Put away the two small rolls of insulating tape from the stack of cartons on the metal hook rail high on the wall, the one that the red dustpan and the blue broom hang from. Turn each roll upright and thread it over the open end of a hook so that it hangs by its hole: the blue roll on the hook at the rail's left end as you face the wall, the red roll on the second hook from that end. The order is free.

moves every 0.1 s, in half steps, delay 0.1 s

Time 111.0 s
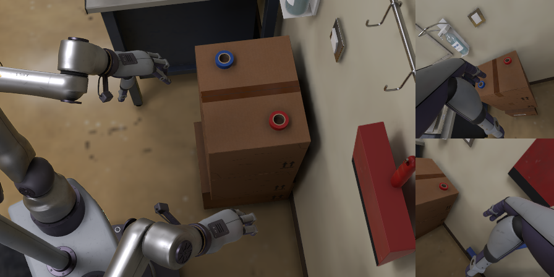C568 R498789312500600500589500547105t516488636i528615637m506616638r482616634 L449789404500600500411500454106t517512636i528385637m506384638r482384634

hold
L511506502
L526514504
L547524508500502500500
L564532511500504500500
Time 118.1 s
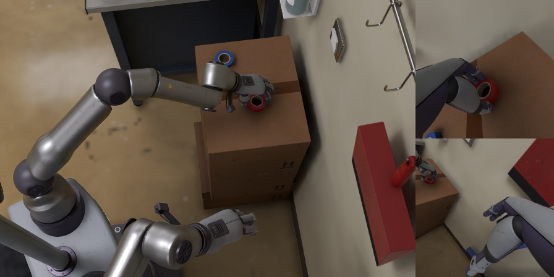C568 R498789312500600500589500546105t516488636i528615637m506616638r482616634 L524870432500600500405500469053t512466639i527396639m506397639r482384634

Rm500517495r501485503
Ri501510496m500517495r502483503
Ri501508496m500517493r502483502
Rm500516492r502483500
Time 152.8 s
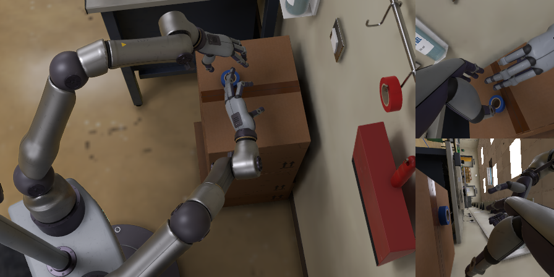C568 R520849428543542580439449560105t517488636i530633629m506642632r486575633 L499835445500600500402500478087t516475637i530371631m506370636r481371630

R520496425 L503540518500504500500
R523496420 L504552524500504500500
R521496428502498501500 L505566526500504500500
R516496439 L505572526500506500500
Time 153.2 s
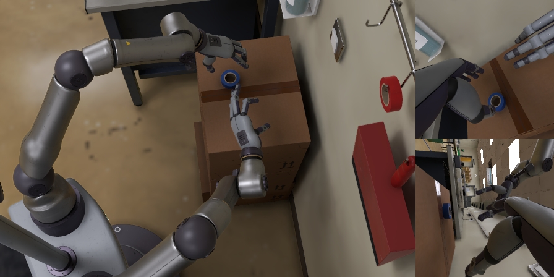C568 R524848411543541580439448560105t517488636i530633629m505642632r486575633 L499844449500600500402500480087t516475637i530371631m505370636r481371630

R511500460500500500500 L504564521
R508500472 L502554515500504500500
L501536510
R502500497 L501524506
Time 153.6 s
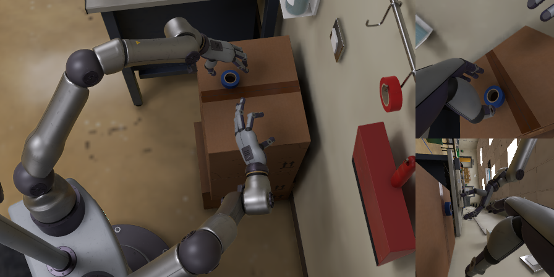C568 R526848404543541580439448559105t517488636i530633629m506642632r486575633 L500856453500600499401500483087t516475637i530371631m506370636r481371630

R500500500 L501510503
L500504500
hold
hold
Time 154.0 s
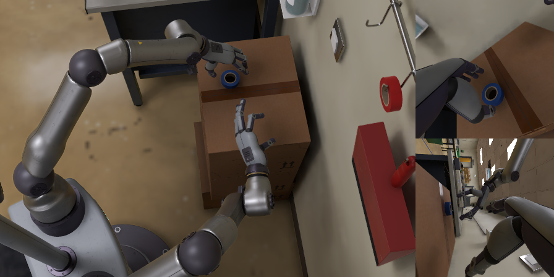C568 R526848403543541580439448559105t517488636i530633629m505642632r486575633 L500859454500600499401500484087t516475637i530371631m505370636r481371630

L500508500
L500518500
L500530500
L500538500
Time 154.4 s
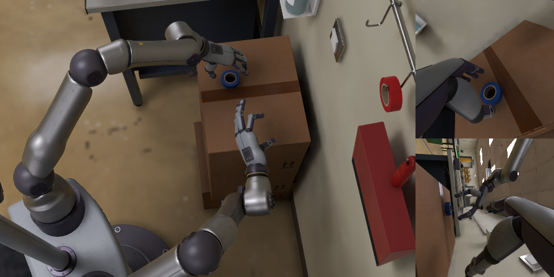C568 R526847403543541580439448559105t517488636i530633629m506642632r486575633 L500863454500600500401500484087t516475637i530371631m506370636r481371630

L500538500
L502532501
L500524500
L500514500
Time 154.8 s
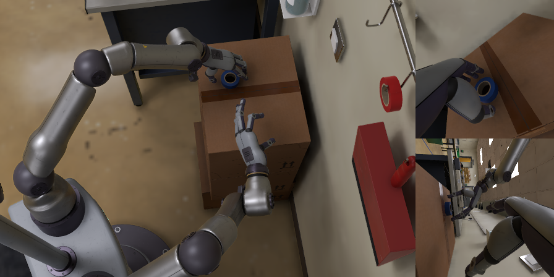C568 R526848403543541580439448559105t517488636i530633629m506642632r486575633 L500870454500600499401500484087t516475637i530371631m506370636r481371630

hold
hold
L499500502
hold
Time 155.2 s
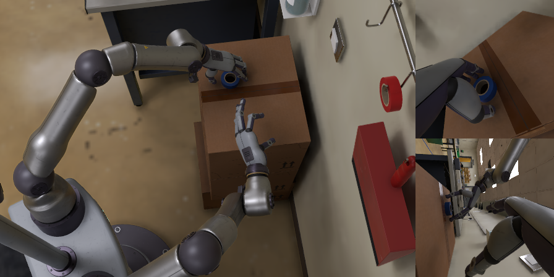C568 R526848403543541580439448559105t517488636i530633629m506642632r486575633 L500871454500600500401500484087t516475637i530371631m506370636r481371630

L500500500t500490500i499509504m500510502
Lt501480498i499510504m500518504
Lt501479498i498516506m500518504
Lt502480496i498517505m500518502
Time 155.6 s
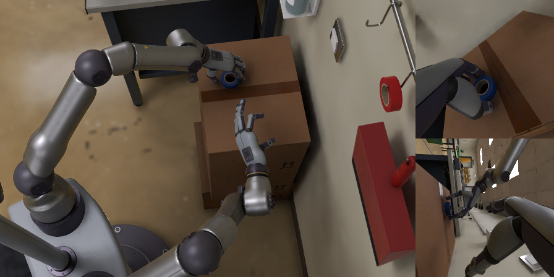C568 R526848403543541580439448559105t517488636i530633629m505642632r486575633 L500871454500600499401500484059t517459636i529382636m506385639r481371630

Lt502485497i498516504m500518501
Lt504477493i498517504m500518501
Lt503475491i498517503m500518500
Lt501474491i498517503m500518500
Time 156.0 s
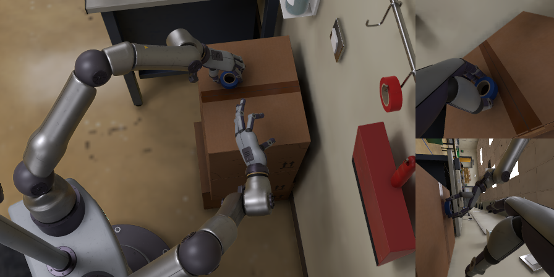C568 R526848403543541580439448559105t517488636i530633629m506642632r486575633 L500870454500600500401500484054t518460638i528389638m506390640r481371630

Lt500474490
Lt499473490
Lt499472489
hold
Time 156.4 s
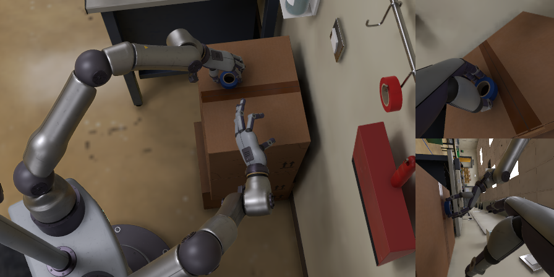C568 R526848403543541580439448559105t517488636i530633629m505642632r486575633 L500870454500600499401500484054t515461638i528390638m505391640r481371630

hold
hold
hold
hold
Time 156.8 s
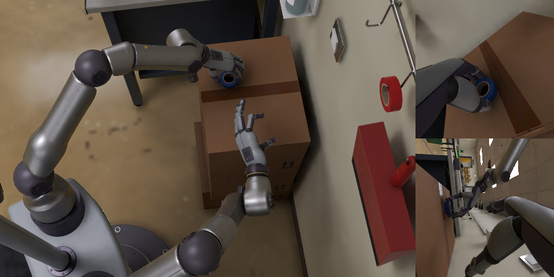C568 R526848403543541580439448559105t517488636i530633629m506642632r486575633 L500870454500600499401500484053t513460638i528390638m505391640r481371630

L500484500
L501466498
L502442492
L504430486
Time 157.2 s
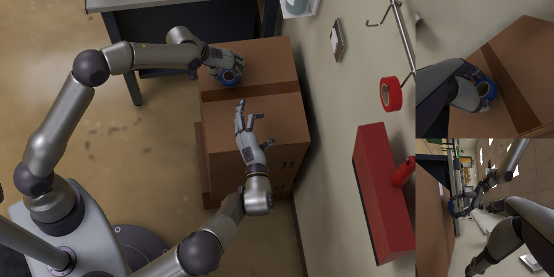C568 R526848403543541580439448559105t517488636i530633629m505642632r486575633 L500864453500600499401500484053t512460638i528391638m506391640r481371630

L506414475502498501500
L509414463502496501500
L512416451500496500500
L513424445500496500500
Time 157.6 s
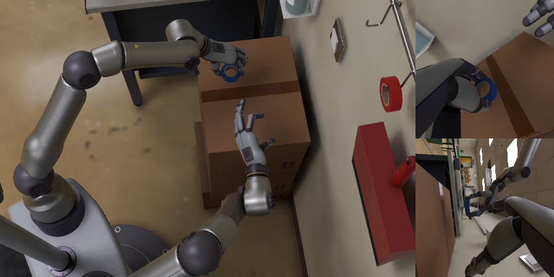C568 R526848403543541580439448559105t517488636i530633629m506642632r486575633 L502848447500600500402500482053t512460638i528391638m506391640r481371630

L511440444500496500500
L511454448
L509472463500498500500
L506484475
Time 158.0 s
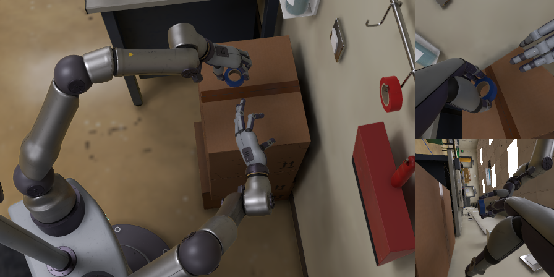C568 R526848403543541580439448559105t517488636i530633629m506642632r486575633 L504836436500600501402500480053t512460638i528391638m505391640r481371630

L503492488
hold
L500500500
hold
Ri500497502m500508496
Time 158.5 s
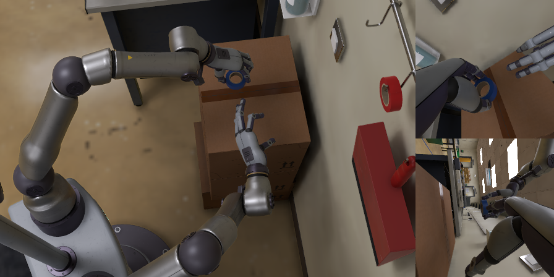C568 R526848403543541580439448559105t517488636i530633629m506642632r486575633 L504834433500600501402500479053t512460638i528391638m505391640r481371630

Rm500516490 L500500500
Rm500516489
Rm500514489
Rm500510492
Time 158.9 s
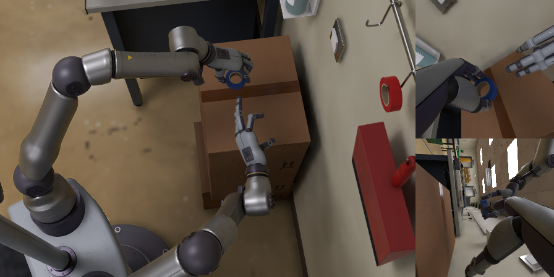C568 R526848403543541580439448559105t516487636i530630630m505659621r486575633 L504834433500600501402500479053t512460638i528391638m506391640r481371630

Rm500507494
Rm500506495
Rm500504496
Rm500503497
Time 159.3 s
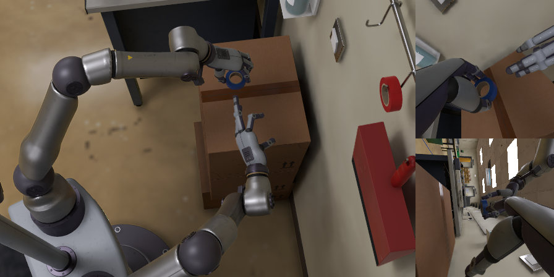C568 R526848403543541580439448559105t517487635i530630630m506668613r486575633 L504834433500600501402500479053t512460638i528391638m506391640r481371630

hold
hold
R495510520
R489520540501500498500
R492518544
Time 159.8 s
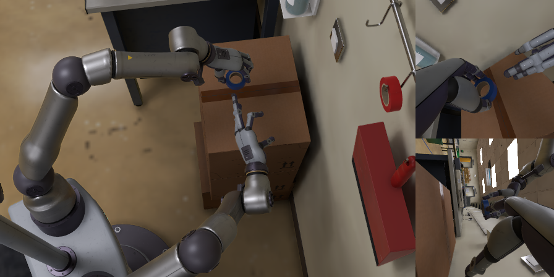C568 R525850408543541581438448559105t517488636i530630630m505669613r486575633 L504834434500600501402500479053t512460638i528391638m506391640r481371630

R496510537503500499500
R498504534503500499500
R499500532
R499498528501500498500
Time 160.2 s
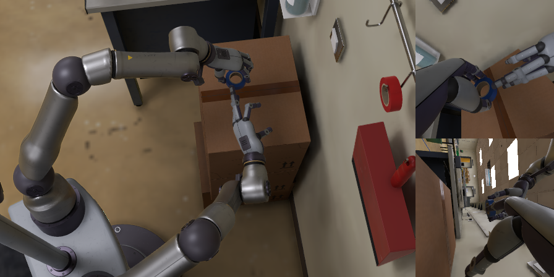C568 R525851414543539581438448558105t517488636i530630630m505669613r486575633 L504834433500600501402500479053t512460638i528391638m506391640r481371630

R499498525
R497498520
R499498513
R502496508
